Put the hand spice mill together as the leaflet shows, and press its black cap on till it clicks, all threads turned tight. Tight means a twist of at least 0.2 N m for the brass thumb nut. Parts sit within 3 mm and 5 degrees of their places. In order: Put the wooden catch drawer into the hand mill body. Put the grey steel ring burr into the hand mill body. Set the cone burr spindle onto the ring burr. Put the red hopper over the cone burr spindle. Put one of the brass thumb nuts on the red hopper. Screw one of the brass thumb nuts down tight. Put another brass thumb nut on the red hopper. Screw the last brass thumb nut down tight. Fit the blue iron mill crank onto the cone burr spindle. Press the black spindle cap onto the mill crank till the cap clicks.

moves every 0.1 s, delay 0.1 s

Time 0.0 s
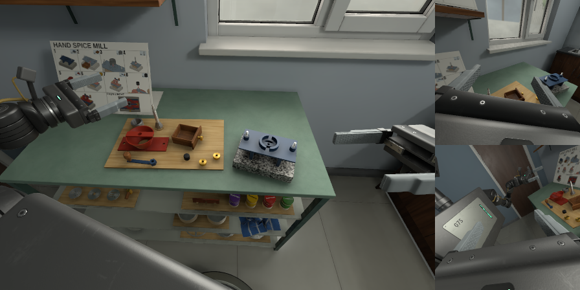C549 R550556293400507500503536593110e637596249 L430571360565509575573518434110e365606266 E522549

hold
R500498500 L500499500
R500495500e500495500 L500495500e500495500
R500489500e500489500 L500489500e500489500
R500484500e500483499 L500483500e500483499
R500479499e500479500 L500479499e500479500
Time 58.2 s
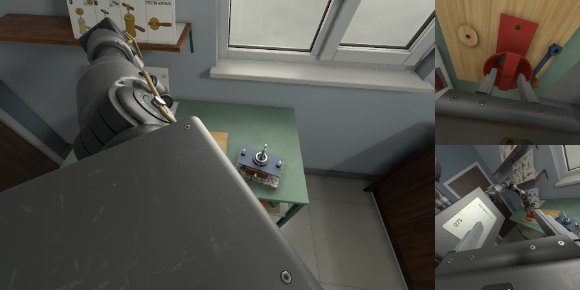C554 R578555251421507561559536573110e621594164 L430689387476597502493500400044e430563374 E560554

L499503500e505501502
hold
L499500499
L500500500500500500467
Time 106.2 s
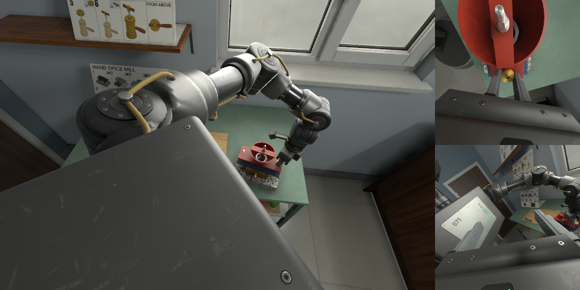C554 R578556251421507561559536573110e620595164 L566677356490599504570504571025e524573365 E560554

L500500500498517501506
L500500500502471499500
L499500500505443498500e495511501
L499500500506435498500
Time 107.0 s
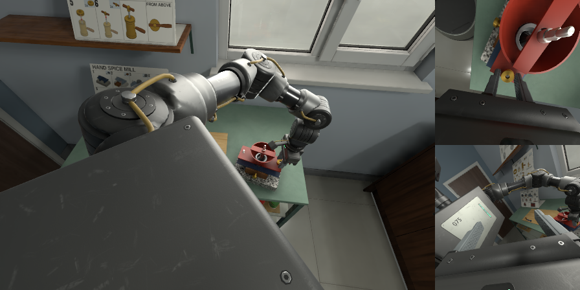C554 R578556251421507561559536573110e620595163 L565676356490599503497496600031e522577365 E560554

L499500500502484499500
L500500500498529501500
L500500500494558502500
L500500500494565503500e509485499
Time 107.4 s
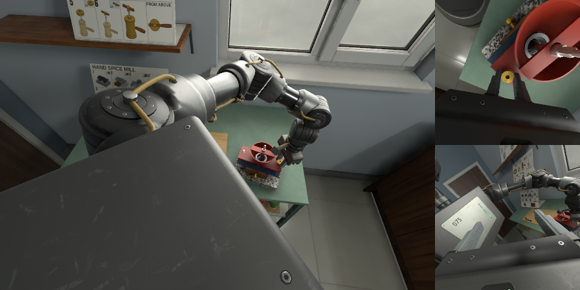C554 R578556251421507561559536573110e620595163 L565677356490599504490495599025e521578365 E560554

L500499500494566502500
L500499500494566502496
L500499500494565503500
L500499500494557503510
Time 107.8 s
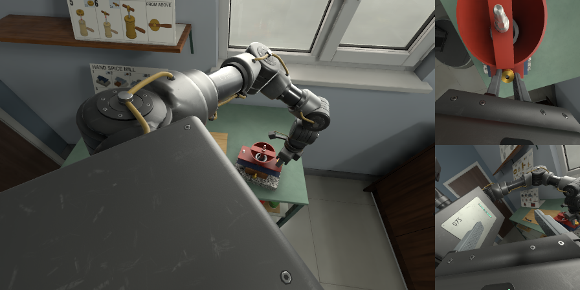C554 R578556251421507561559536573110e620595163 L565677356491599504571504571025e524573365 E560554

L500499500498516501506e504494499
L500499500502470499500
L500500500506442498500
L499500500506436498500
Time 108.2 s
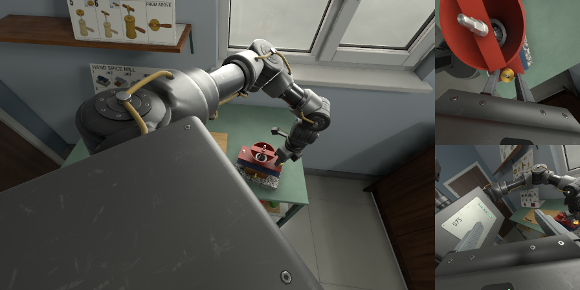C554 R578556251421507561559536573110e620595164 L566676356490599504575505566031e525571365 E560554

L499500500506435498500
L499500500506434498500e494511500
L500500500506435498500
L500500500506444498491
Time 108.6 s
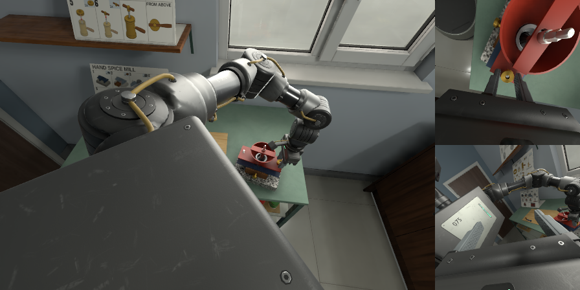C554 R578556251421507561559536573110e620595163 L565677356490599503497496600031e522577365 E560554

L499501500502483499500
L500500500497530501500
L500500500494558502500e507487500
L500500500494565503500
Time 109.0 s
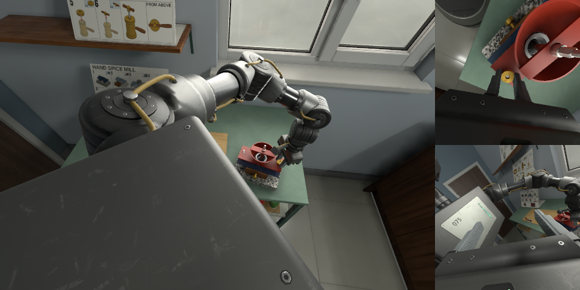C554 R578556251421507561559536573110e620595163 L565677356490599503491496599025e521578365 E560554

L500500500494565502496
L500499500494565502500
L500499500494565503500e508485499
L500499500494557503510
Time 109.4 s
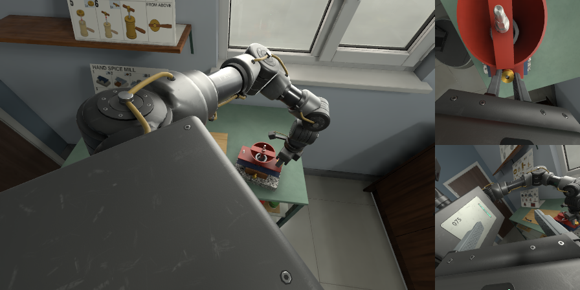C554 R578556251421507561559536573110e620595163 L565677356490599504570504571025e524573365 E560554

L500499500498517500505
L500499499501472497500
L499500500503444496500
L499500500503438496500e489511504
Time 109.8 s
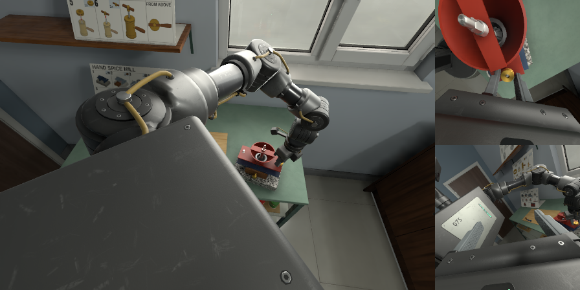C554 R578556251421507561559536573110e620595164 L565676356492600504575504566030e524571366 E560554

L500500501503439497500
L500500500503442497500
L500501500502450497500
L500500499501463497500
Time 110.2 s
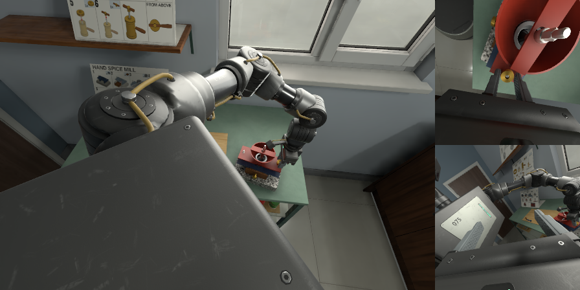C554 R578556251421507561559536573110e620595163 L565677356494600502504498600030e520576367 E560554

L500500500500479498500
hold
hold
hold
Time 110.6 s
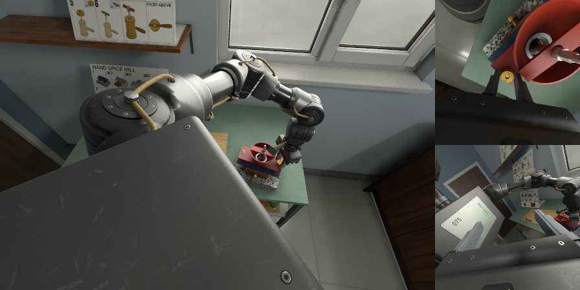C554 R578556251421507561559536573110e620595163 L566677356496600501478498598030e517579368 E560554

L500500499500501500484
hold
hold
hold
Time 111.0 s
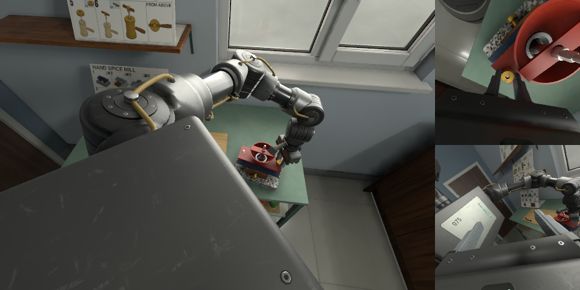C554 R578556251421507561559536573110e620595163 L565677356496600501479498598026e517579368 E560554

hold
L500500500500505500500
L500500500500510500500
L500500500499514500500
L500500500499514500500
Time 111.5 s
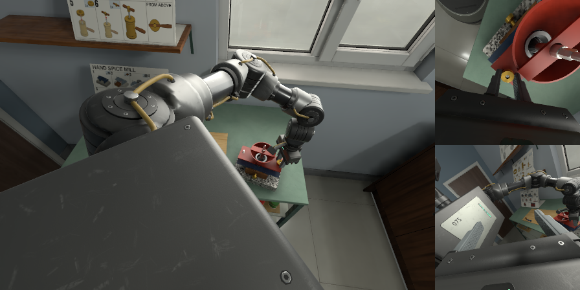C554 R578556251421507561559536573110e620595163 L565677356496600501485498599026e517579368 E560554

L500500500500514500500
L500499500500514500500e502494501
L500499500500514500500
L500499500500513500500
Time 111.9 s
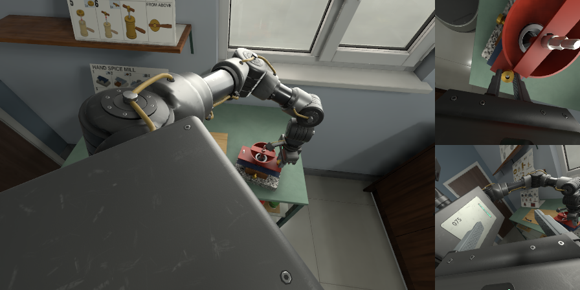C554 R578556251421507561559536573110e620595163 L565677356497600501504499600024e517577368 E560554

L500499500500514500500
L500499500500515500500
L500499500500512500500
L500500500500495500500
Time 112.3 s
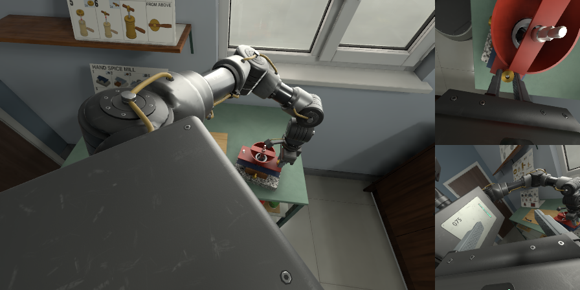C554 R578556251421507561559536573110e620595163 L565677356497600501521499598024e518576368 E560554

hold
hold
hold
hold
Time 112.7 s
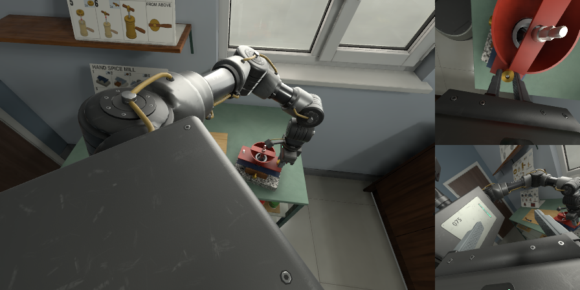C554 R578556251421507561559536573110e620595163 L566677356497600501518499598024e518576368 E560554

L499500500500499500511
hold
hold
hold
hold
